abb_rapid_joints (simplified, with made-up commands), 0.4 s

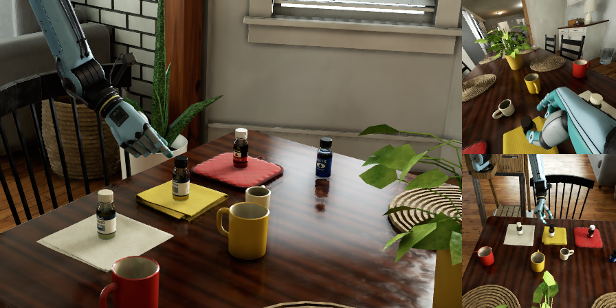R joints -74 50 -14 112 73 -39 43, 635 448 146, 45 57 -69, 79 -62 0, 28, tips 15 17 125, 15 76 126, 6 44 74, -10 40 66, -22 39 60. Torso joints 667. Camera 1618 -708 734, -53 76 -37, 81 58 4
MoveAbsJ [-73.7,50.4,-13.7,111.8,72.5,-39.3,43.2], v10, fine, tool0;
g_MoveTo 28.1;
Set_thumb [15.2,16.7,124.9];
Set_index [15.2,76.0,125.7];
Set_middle [6.4,43.6,73.9];
Set_ring [-9.8,40.1,65.8];
Set_little [-21.6,39.2,59.6];
Set_torso [666.7];

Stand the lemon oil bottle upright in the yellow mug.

MoveAbsJ [-72.5,55.4,-13.2,105.7,73.6,-38.7,41.8], v100, fine, tool0;
g_MoveTo 19.5;
Set_thumb [15.3,23.2,124.2];
Set_index [15.2,69.4,125.0];
Set_middle [6.4,43.6,74.0];
Set_ring [-9.8,40.1,66.8];
Set_little [-21.2,39.2,58.9];
